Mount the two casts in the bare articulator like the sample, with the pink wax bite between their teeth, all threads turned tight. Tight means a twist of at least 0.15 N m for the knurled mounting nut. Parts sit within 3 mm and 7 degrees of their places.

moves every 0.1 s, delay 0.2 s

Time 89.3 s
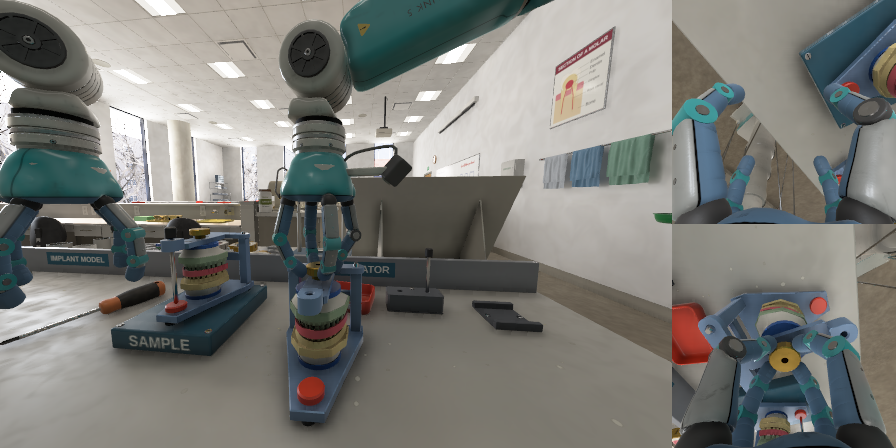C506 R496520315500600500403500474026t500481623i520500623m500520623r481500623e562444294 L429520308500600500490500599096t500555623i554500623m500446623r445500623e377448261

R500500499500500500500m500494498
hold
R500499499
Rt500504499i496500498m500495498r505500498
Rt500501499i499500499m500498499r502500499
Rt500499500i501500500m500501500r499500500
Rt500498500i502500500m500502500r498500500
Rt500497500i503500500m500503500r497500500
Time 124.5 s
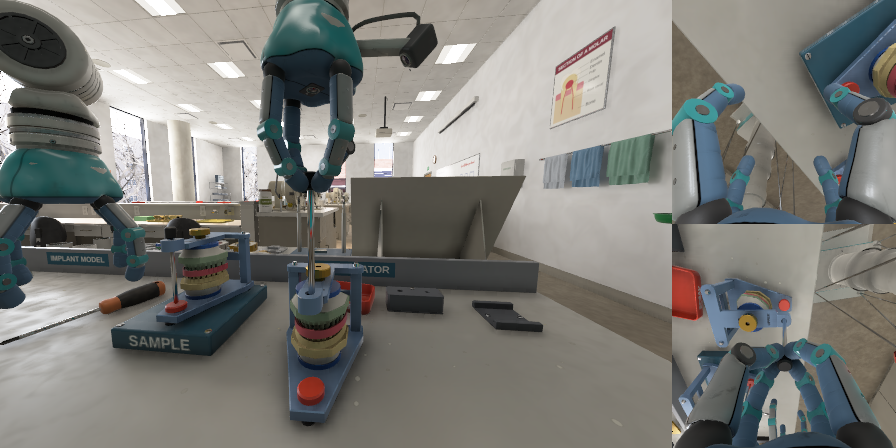C506 R496496301500600500423500436008t500492622i509500623m500513622r489500623e567433288 L429520308500600500490500599096t500555623i554500623m500446623r445500623e377448261

R497498500i478503485m498477485r524502483
R498499498i478503485m498477485r524502484
R499499497i478503485m498477485r524503484
R500499497i478503485m498477485r524503484
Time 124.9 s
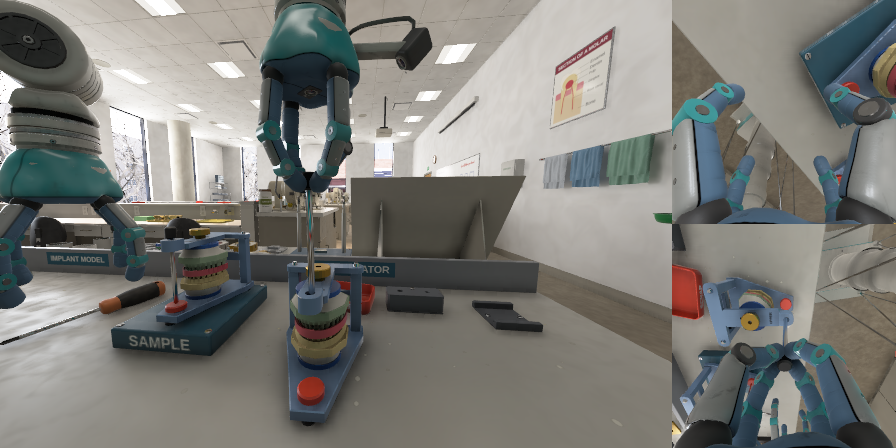C506 R495496301500600500423500436008t500492622i509500623m500513622r489500623e566434288 L429520308500600500490500599096t500555623i554500623m500446623r445500623e377448261

R501498498i478503485m498477485r524503484
Ri478503485m498477484r524503483
Ri478503485m498477484r524503483
Ri478503485m498477485r524503484
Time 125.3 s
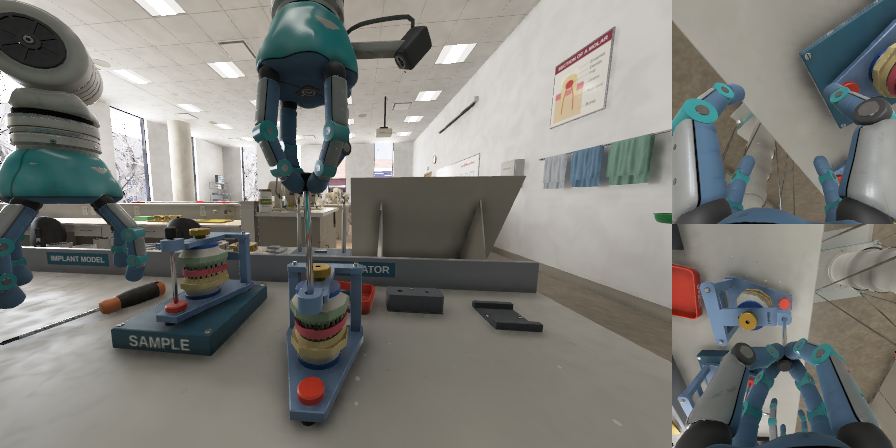C506 R495496301500600500423500436008t500492622i509500623m500513622r489500623e566434288 L429520308500600500490500599096t500555623i554500623m500446623r445500623e377448261

Ri478503485m498477485r524503483
R500500499i478503485m498477485r524503483
R500502498i478503485m498477485r524503483
R500503498i478503485m498477485r524503483
Ri478503485m498477485r524503484
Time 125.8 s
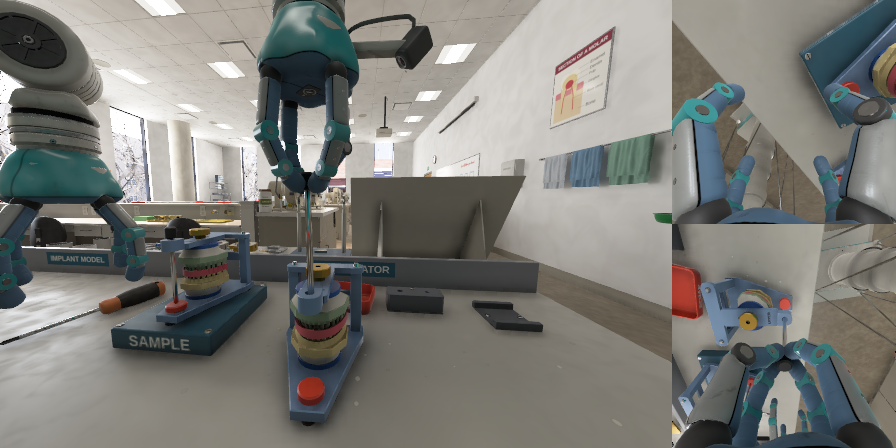C506 R495497301500600500423500436008t500492622i509500623m500513622r489500623e566434288 L429520308500600500490500599096t500555623i554500623m500446623r445500623e377448261

Rt499512493i478503485m498477485r524503483
Ri478503485m498477485r524503483
Ri478503485m498477485r524503483
R500503499i478503485m498477485r524503483
R500510499i478503485m498477485r524503483
R501517499i478503485m498477485r524503483
